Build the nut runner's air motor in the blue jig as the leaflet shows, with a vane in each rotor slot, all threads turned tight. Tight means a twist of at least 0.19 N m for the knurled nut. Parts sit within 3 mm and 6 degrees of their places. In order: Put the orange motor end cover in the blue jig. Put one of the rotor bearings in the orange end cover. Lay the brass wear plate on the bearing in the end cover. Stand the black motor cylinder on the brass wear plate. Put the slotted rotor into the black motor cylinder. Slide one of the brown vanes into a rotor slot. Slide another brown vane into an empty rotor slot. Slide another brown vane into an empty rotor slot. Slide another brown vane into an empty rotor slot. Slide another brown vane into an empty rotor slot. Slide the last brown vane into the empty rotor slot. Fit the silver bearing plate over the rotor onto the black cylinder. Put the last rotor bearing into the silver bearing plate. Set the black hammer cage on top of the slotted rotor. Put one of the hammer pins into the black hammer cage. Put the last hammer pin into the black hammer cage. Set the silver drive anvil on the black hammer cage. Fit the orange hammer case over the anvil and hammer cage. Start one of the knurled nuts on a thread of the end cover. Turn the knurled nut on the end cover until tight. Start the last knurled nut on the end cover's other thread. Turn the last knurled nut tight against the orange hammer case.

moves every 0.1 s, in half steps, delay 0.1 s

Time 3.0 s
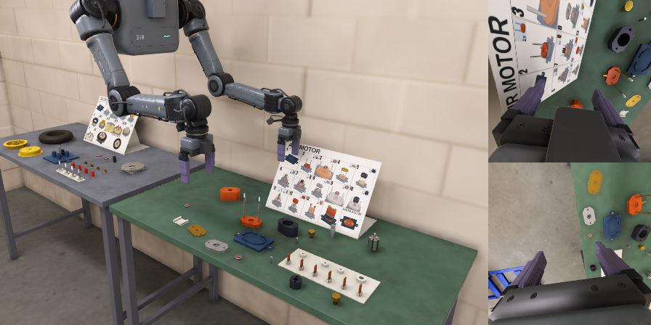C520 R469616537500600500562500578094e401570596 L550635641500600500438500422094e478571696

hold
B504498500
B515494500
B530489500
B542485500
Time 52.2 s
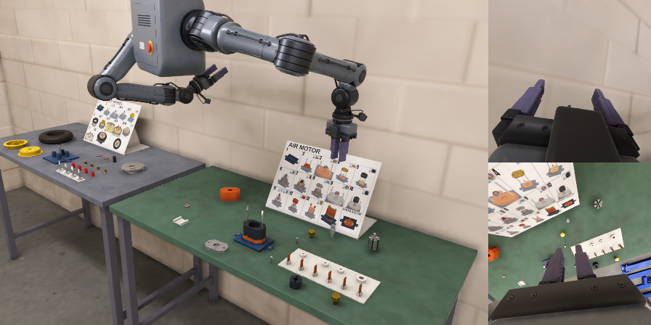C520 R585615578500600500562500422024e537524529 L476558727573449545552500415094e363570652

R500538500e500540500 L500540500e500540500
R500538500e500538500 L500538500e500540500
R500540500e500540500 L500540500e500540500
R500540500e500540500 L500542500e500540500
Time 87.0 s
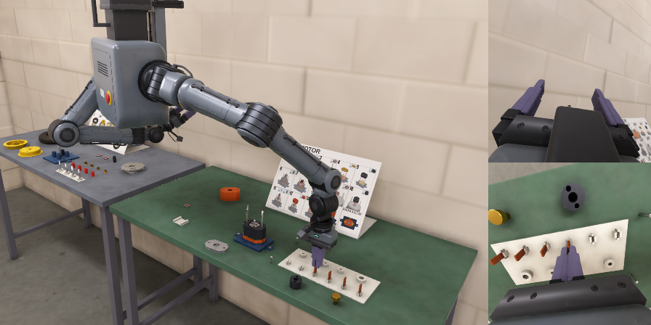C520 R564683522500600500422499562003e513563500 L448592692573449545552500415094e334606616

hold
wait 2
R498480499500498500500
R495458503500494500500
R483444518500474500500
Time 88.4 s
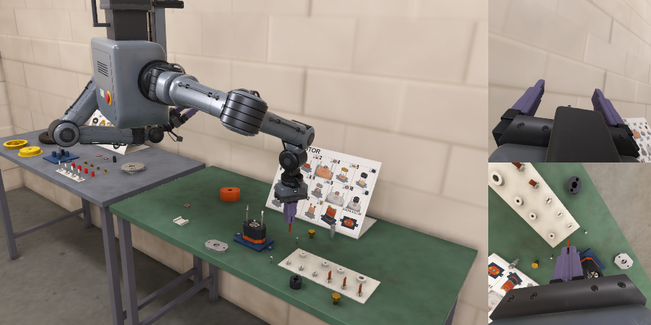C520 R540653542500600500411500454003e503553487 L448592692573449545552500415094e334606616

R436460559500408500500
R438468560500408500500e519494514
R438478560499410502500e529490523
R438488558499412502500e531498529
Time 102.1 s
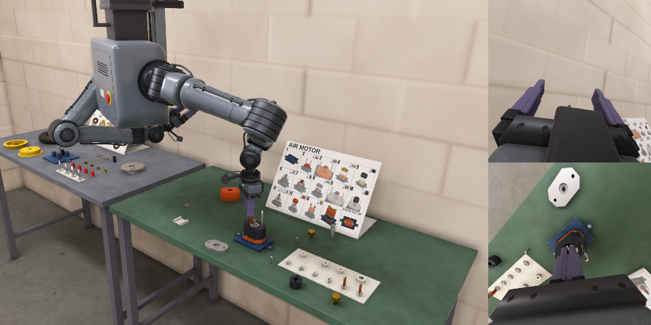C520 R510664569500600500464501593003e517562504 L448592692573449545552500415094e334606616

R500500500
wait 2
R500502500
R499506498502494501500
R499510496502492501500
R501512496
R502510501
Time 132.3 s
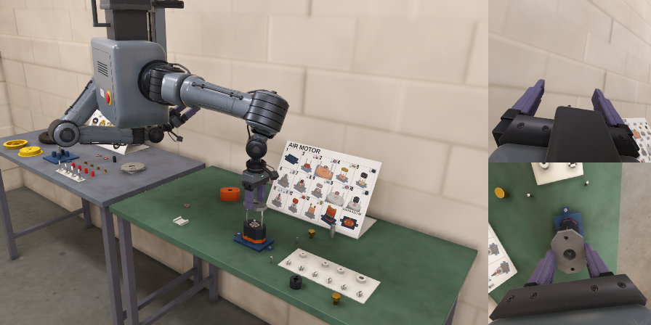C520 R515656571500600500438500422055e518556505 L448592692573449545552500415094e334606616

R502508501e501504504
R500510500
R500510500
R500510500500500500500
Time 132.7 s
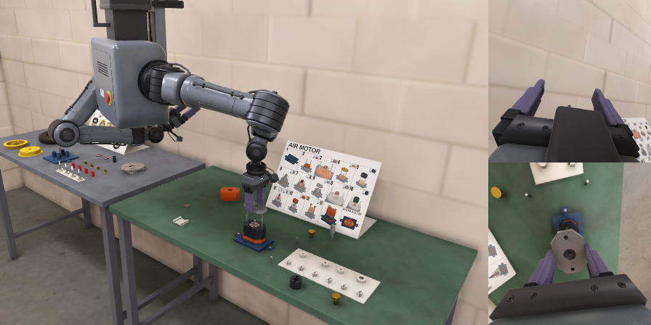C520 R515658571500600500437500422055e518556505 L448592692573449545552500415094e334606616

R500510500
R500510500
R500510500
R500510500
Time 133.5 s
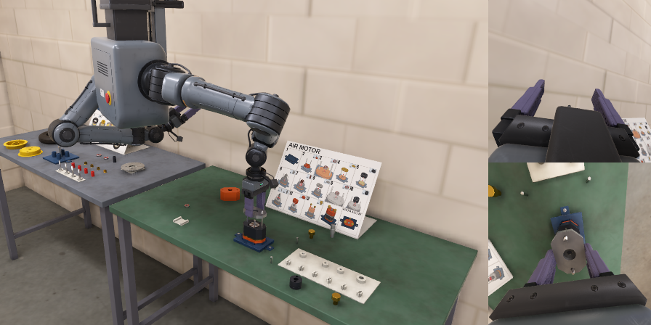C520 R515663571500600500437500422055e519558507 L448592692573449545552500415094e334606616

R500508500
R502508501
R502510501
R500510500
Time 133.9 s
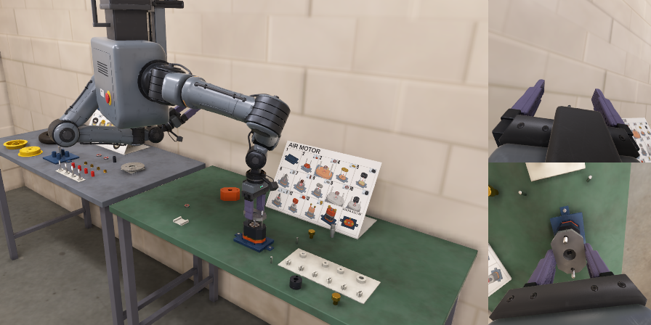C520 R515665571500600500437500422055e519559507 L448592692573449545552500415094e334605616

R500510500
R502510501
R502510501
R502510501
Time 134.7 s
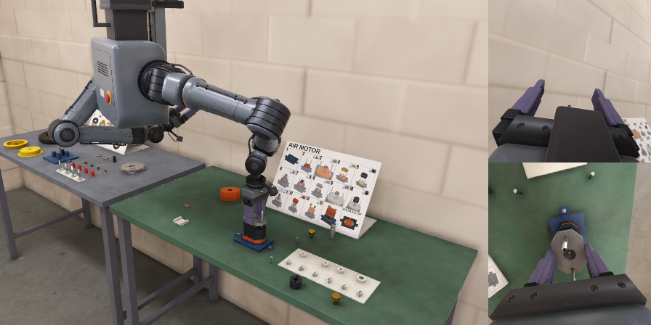C520 R515670571500600500437500422055e519561508 L448592692573449545552500415094e334606616

R502508501
R502508501
R502510501
R502510501
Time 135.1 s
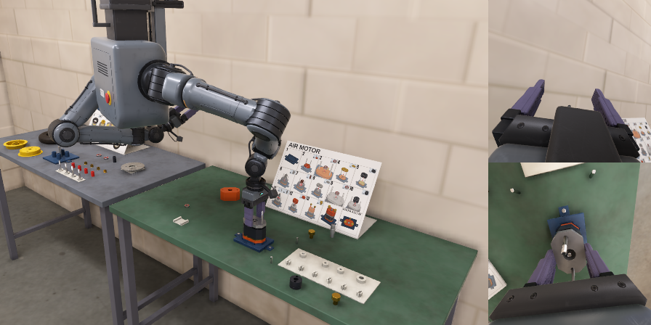C520 R515673571500600500437500422055e519562509 L448592692573449545552500415094e334606616

R500508500
hold
R500500500
R502498501
hold
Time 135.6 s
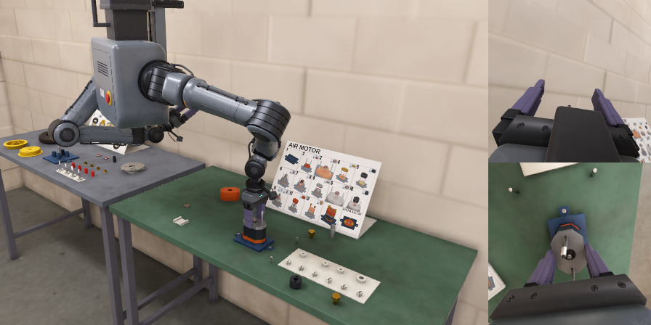C520 R515674571500600500437500422055e520563509 L448592692573449545552500415094e334605616

hold
hold
hold
R502498501500500500510
R502498501500500500509
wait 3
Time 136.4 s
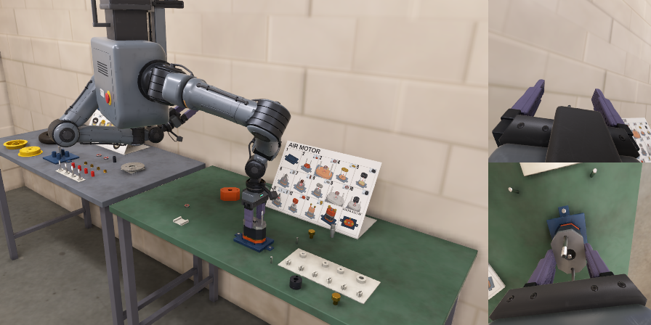C520 R515674571500600500438500422059e520563510 L448592692573449545552500415094e334606616

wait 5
R498500499
hold
R499500498
hold
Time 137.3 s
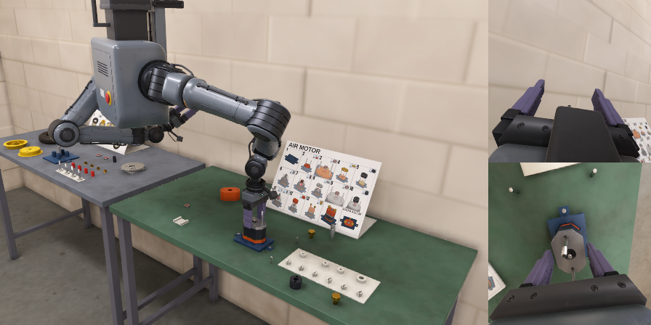C520 R515673571500600500437500422064e520563509 L448592692573449545552500415094e334606616

R500500500
hold
R499488502
R500468500
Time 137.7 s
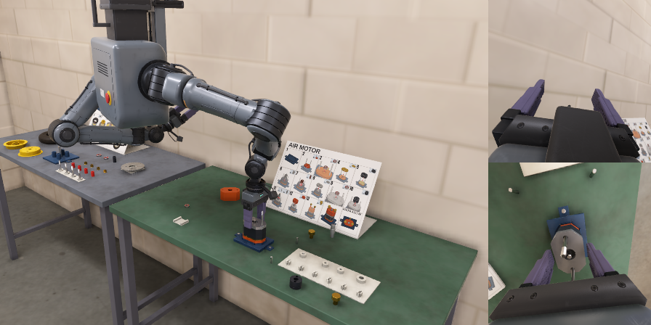C520 R515673571500600500437500422064e519563509 L448592692573449545552500415094e334606616

R495444505500500500472
R485420517
R470418533
R450432553
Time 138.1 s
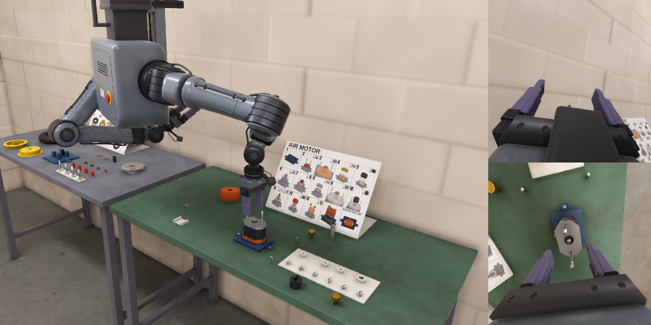C520 R512659573500600500437500422064e519559507 L448592692573449545552500415094e334606616

R433456569e544494581
R423480582e556488619
R418502587e553494647
R418516587e536504662
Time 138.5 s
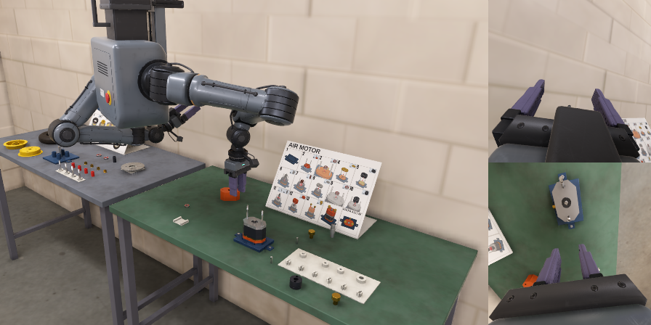C520 R497651589500600500437500422036e527556524 L448592692573449545552500415094e335605616

R417526583e519518655
R419534581e498534649
R419540581e483528651
R421544582e469530643
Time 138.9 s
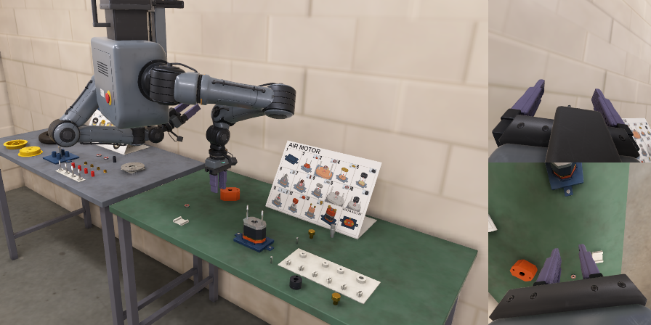C520 R478658607500600500437500422036e530560559 L448592692573449545553500415094e335605616

R424548581e457542625
R424554579e448552606
R427558575e439556593
R430560574e434556581
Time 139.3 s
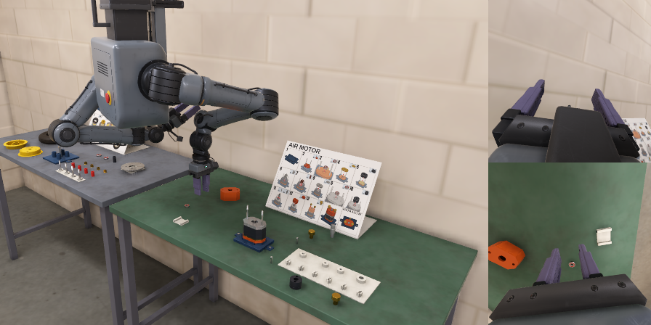C520 R462668622500600500437500422036e520569588 L448592692573449545553500415094e335605616

R436560567e433552569
R445558557e439550549
R460548541e454548525
R478536521
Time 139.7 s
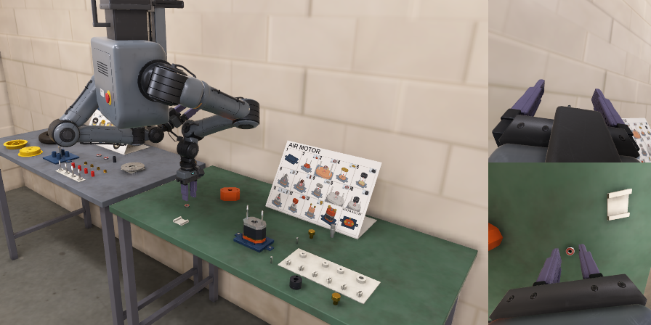C520 R446682637500600499437500422036e505581603 L448592692573449545552500415094e335605616

R493522509
R499508504
hold
hold
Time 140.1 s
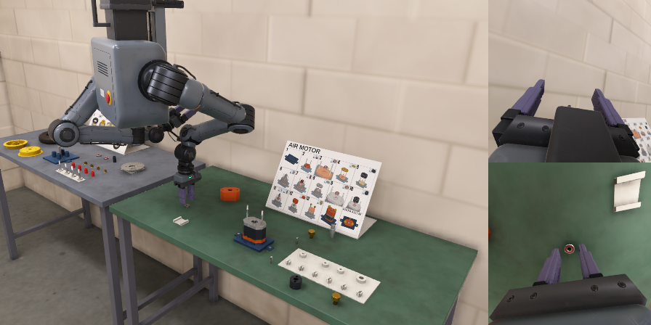C520 R445686639500600500437500422036e501586604 L448592692573449545552500415094e334605616

hold
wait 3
R501512502
R501524502
R499524502
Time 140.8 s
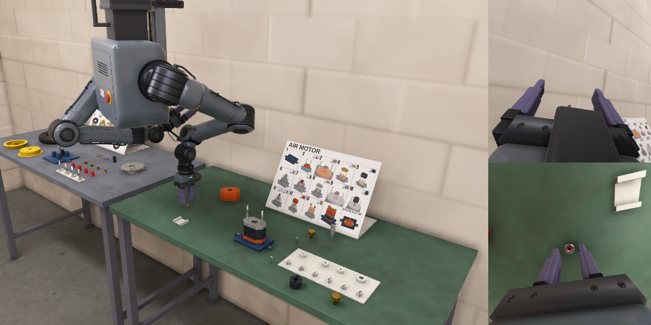C520 R445687640500600500437500422036e501586604 L448592692573449545552500415094e334605616

R499516502500500500464
R500510500
R500506500
hold
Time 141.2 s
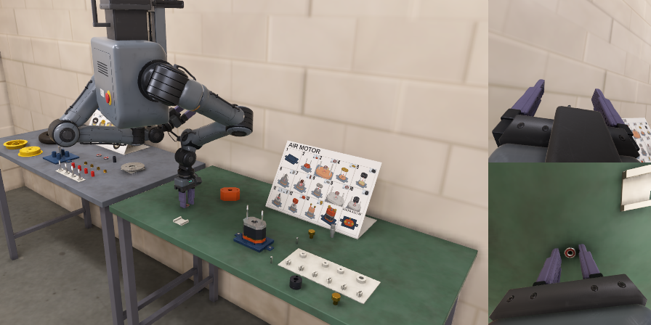C520 R445691640500600500437500422036e499588604 L448592692573449545552500415094e334605616

hold
hold
hold
hold
hold
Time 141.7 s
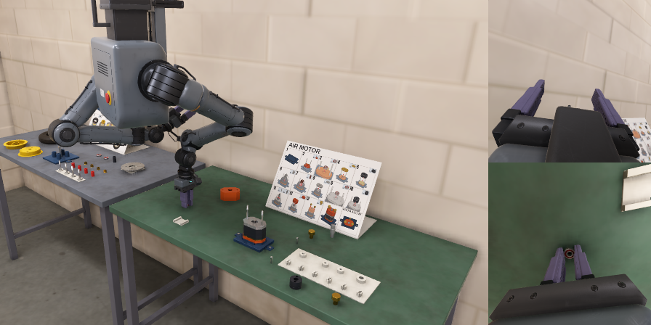C520 R445692640500600500437500422021e499588604 L448592692573449545552500415094e334605616

R505482495
R513460485
R532446467
R550438447
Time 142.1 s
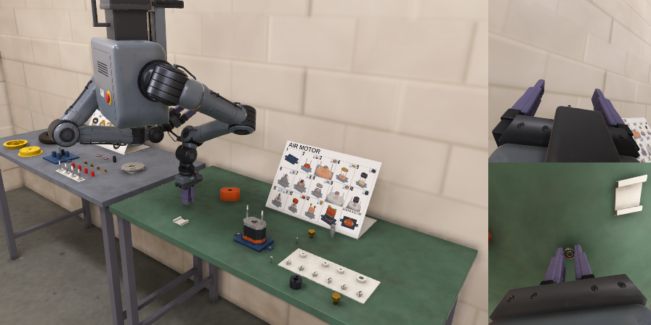C520 R447686638500600500437500422021e502586603 L448592692573449545552500415094e334605616

R564434435500500500500e570442443
R570434428e569438430
R573436425
R573438423
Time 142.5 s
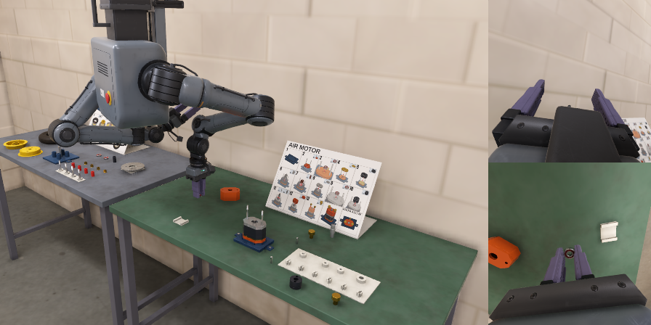C520 R461671623500600501437501422021e517575590 L448592692573449545552500415094e334606616

R574442421
R574446421
R576450421e529440373
R578454420e514440367
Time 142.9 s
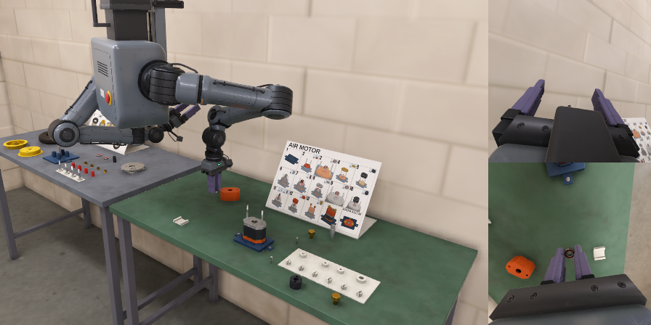C520 R478658606500600501437500422021e529562566 L448592692573449545552500415094e334606616

R579460416
R580468414
R582480413
R580494414
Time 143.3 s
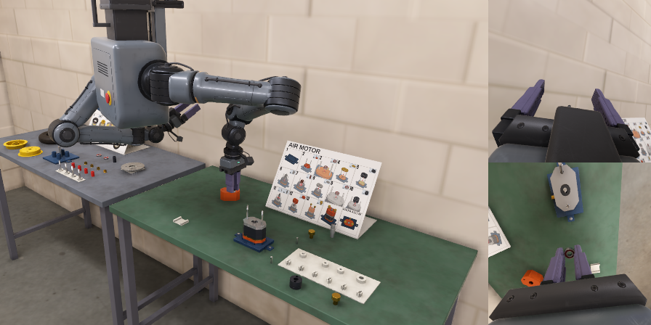C520 R497650588500600501438500422021e530551534 L448592692573449545552500415094e334605616

R573518423e454498398
R561544436e465506430
R543562458
R526572474
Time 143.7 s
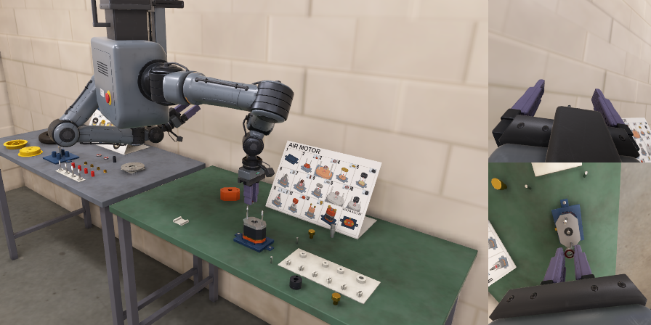C520 R512656573500600500437500422021e522550510 L448592692573449545552500415094e334605616

R512558487
R505536495
R502516501
hold
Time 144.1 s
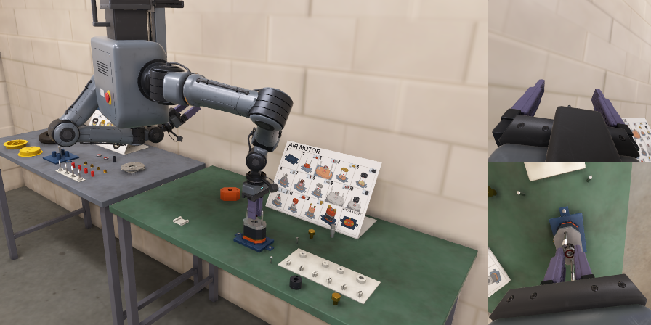C520 R515667571500600500438500422021e521555510 L448592692573449545552500415094e334605616

R500500500
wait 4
R500502500
R500506500
R502508501
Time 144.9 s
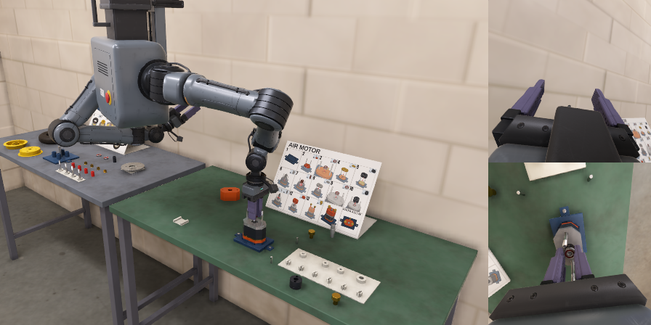C520 R515667571500600500437500422021e521555510 L448592692573449545552500415094e334605616

R500510500
R500510500
R500508500
R500508500
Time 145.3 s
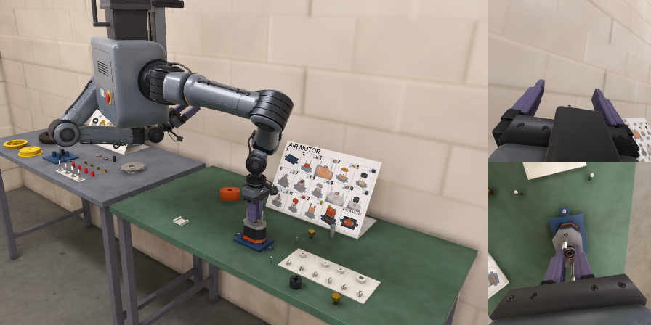C520 R515669571500600500437500422021e521556511 L448592692573449545552500415094e334605616

R500510500
R500508500
hold
hold
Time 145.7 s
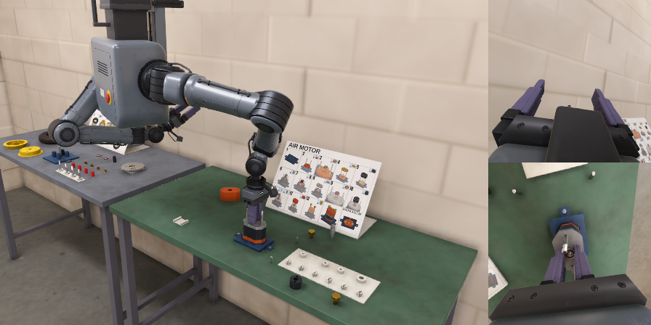C520 R515671571500600500437500422021e521557511 L448592692573449545552500415094e334605616

hold
R500500500500500500510
R500502500500500500508
hold
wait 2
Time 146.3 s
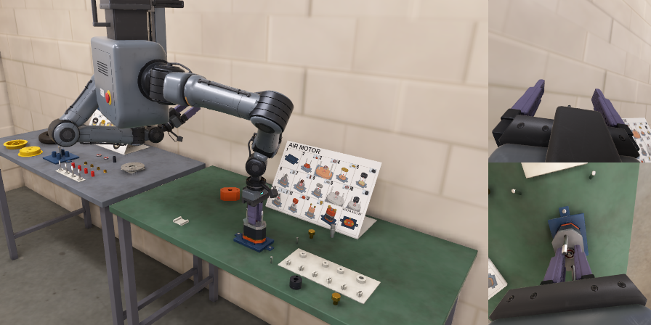C520 R515672571500600500437500422025e522557511 L448592692573449545552500415094e334605616

hold
hold
hold
R501476498
R501452496500498500525
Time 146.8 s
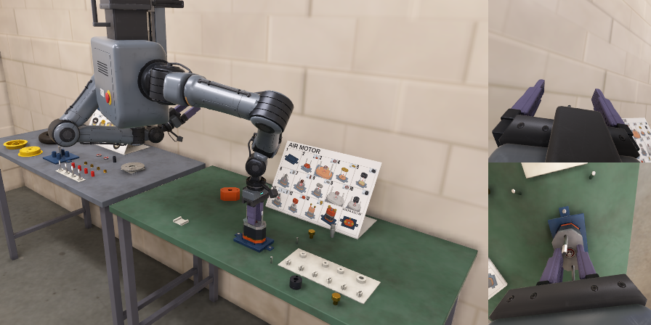C520 R515671571500600500437500422029e522557511 L448592692573449545552500415094e334605616

R508428486500492500500
R514416473500486500500
R522426450498476499500
R530450428498464499500
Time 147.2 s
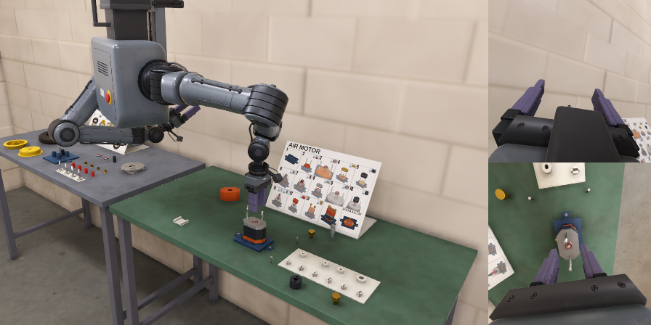C520 R517655566500600501444501417050e517551503 L448592692573449545552500415094e334605616

R540480407500454500500
R546508394500448500500
R546530393500446500500
R547546397498448499500
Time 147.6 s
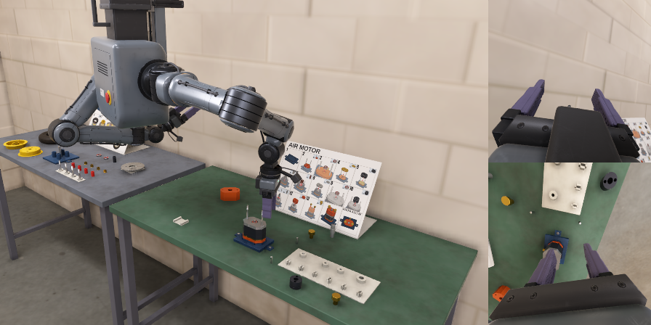C520 R527652546500600501477501403054e502550487 L448592692573449545552500415094e334605616

R546556401498450499500
R544562402500450500500
R541568405500452500500
R539574411501456498500
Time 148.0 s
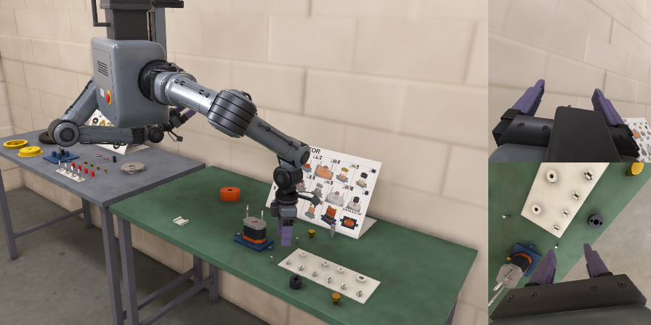C520 R538665524499600500515500401054e496552482 L448592692573449545552500415094e334605616

R535574427501462498500
R528566443499470498500
R518550466499480498500
R507532483501490498500
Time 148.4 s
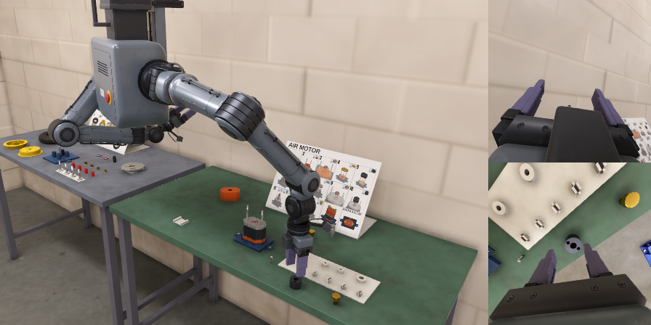C520 R545680509500600500540500408054e501554485 L448592692573449545552500415094e334605616

R504516495
hold
R499500502500500500500
hold
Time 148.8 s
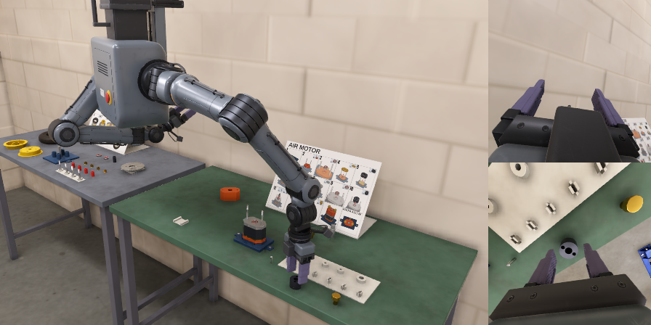C520 R546684508501600500542500409054e503556487 L448592692573449545552500415094e334605616

hold
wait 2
R500514500
R498528501499498502500e509518511
R497530503
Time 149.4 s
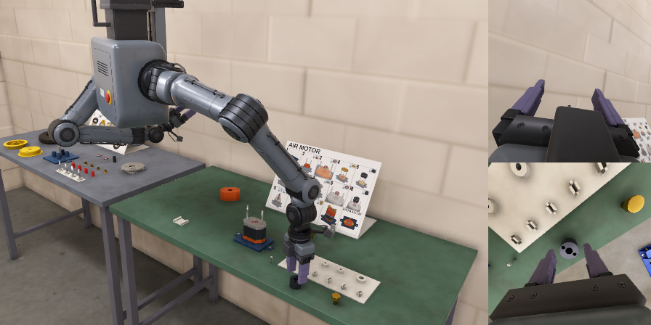C520 R546684508501600500542500409054e503556488 L448592692573449545552500415094e334605616

R498522499500500500460
R500512500501500498460
R500506500500500500460
R500502500500500500460
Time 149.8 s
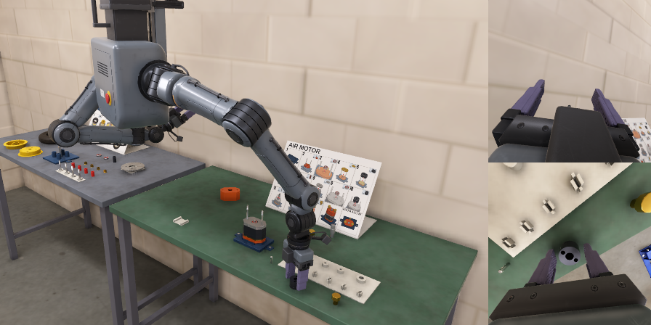C520 R545690508500600500543500410051e505559490 L448592692573449545552500415094e334606616

R500500500500500500462
hold
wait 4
R498482506500496500500
R494460515500492500500
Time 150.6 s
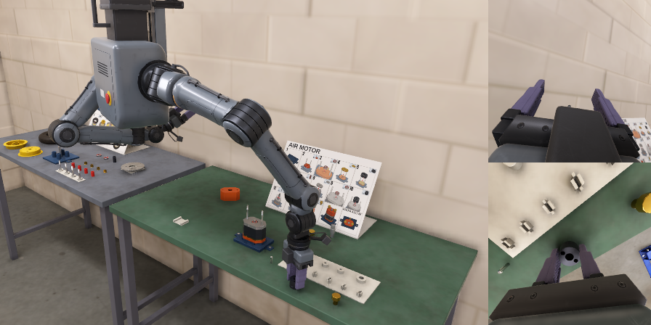C520 R545690508500600500543500410037e505559490 L448592692573449545552500415094e334606616

R487438534500482500500
R477424552500470500500
R471418569500462500500
R467418576499458502500
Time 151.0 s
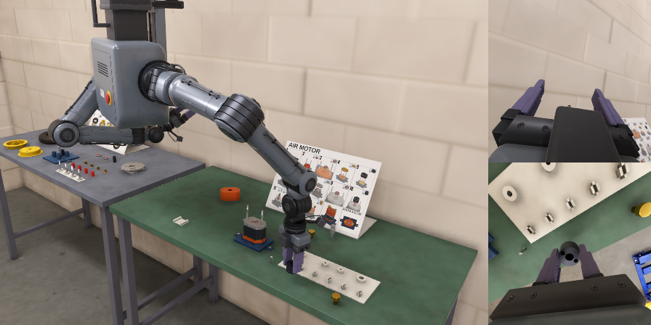C520 R543680513500600500553500415037e500554484 L448592692573449545552500415094e334606616

R465418580499456502500
R464420584500456500500
R461426587500452500500
R460430591499450502500
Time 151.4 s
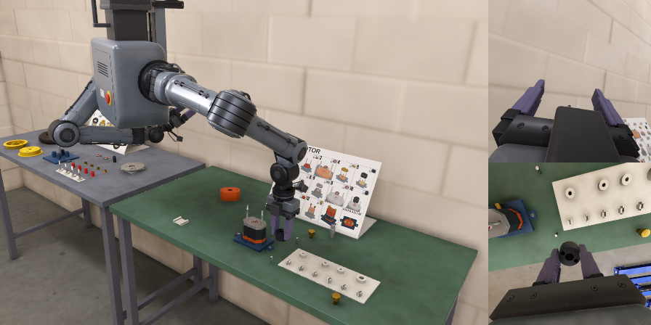C520 R534659532501600500579499439037e496552482 L448592692573449545552500415094e334606616

R459440595499448502500
R458450598499446502500
R459472596501448502500e563494551
R461498589502452501500e562498561
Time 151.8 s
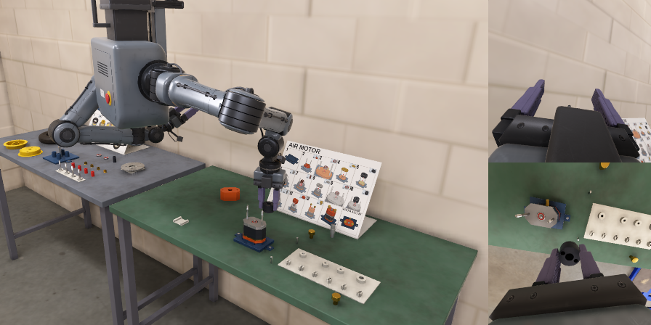C520 R524646552500600499597499475037e504551488 L448592692573449545552500415094e334606616

R470530572500462500500
R474560555499470502500
R484574535502480501500
R491576518502490501500
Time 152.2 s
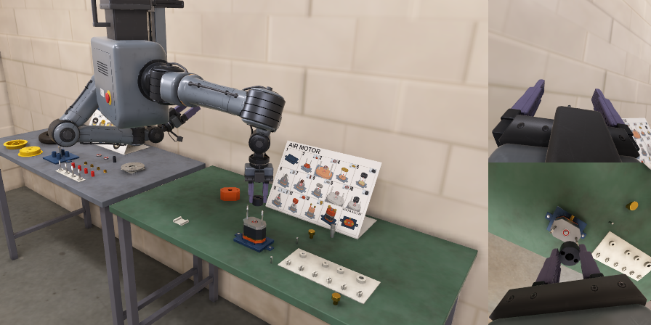C520 R516652568500600499600500506037e516554502 L448592692573449545552500415094e335605616

R496558505500496500500
R499536502
R502514501
R500502500
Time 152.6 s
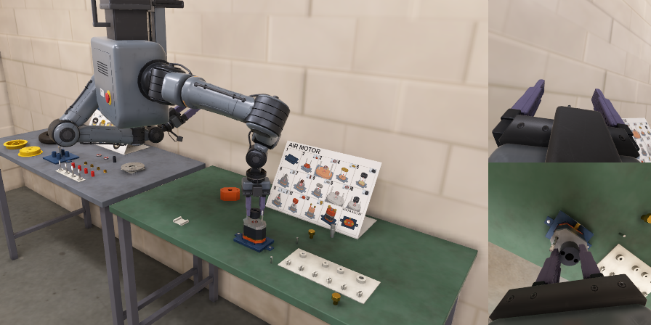C520 R515665571500600500599500511037e519559507 L448592692573449545552500415094e335605616

hold
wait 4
R500502500
R501506498501498498500
R501508498
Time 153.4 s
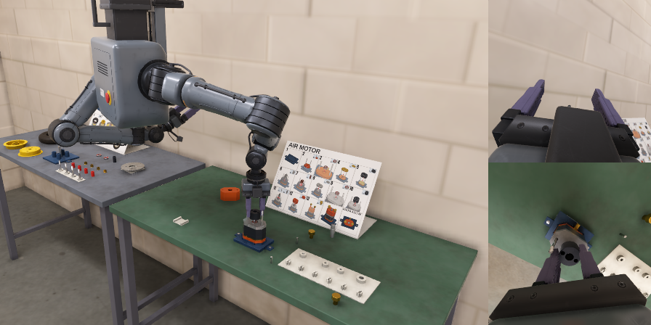C520 R515665571500600500599500511037e519560507 L448592692573449545552500415094e334605616

R500508500
R500506500
R500506500
R501508498
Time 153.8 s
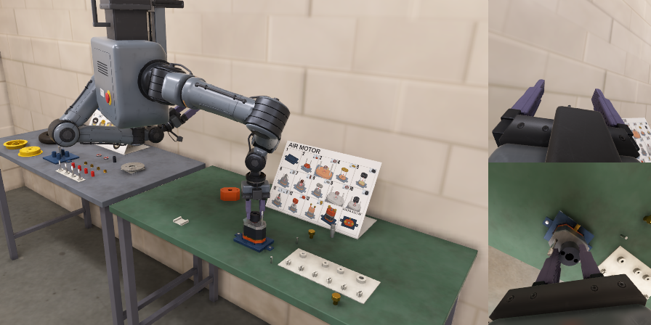C520 R515667571501600500599499512037e519560507 L448592692573449545552500415094e334605616

R500508500
R500506500
R500502500
hold
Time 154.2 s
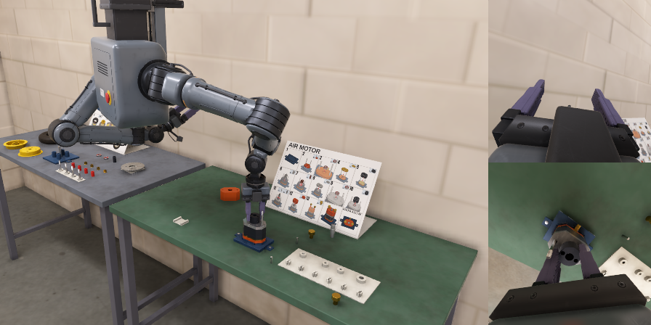C520 R515669571500600500599500512037e519561508 L448592692573449545552500415094e334605616

hold
R500500500500500500510
R500500500500500500509
hold
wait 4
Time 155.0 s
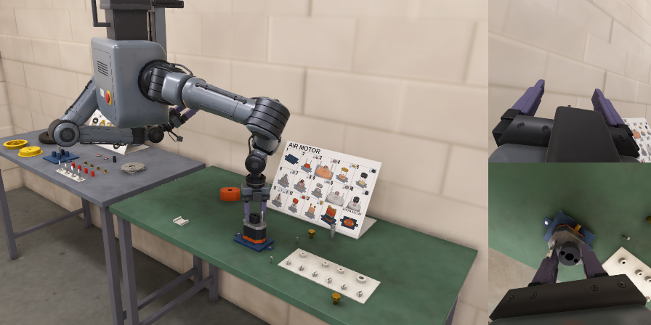C520 R515669571500600500599500512046e519561508 L448592692573449545552500415094e334605616

hold
R500480500
R501458498
R502438494
R503428488500502500474
